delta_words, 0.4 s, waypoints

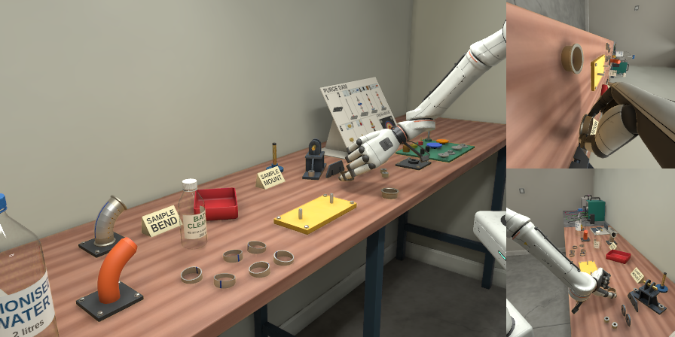R 303 483 1472, -66 61 45, -56 0 -83, 23, tips 21 35 176, 21 97 178, 9 61 92, -14 58 82, -30 58 74. Base. Camera 525, -1 29 96, 100 4 0

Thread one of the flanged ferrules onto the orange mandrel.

R right 1 up 22 near 2 cw 6 close 14t501512498i501488498m500502498r500502498l500501499 B500500500
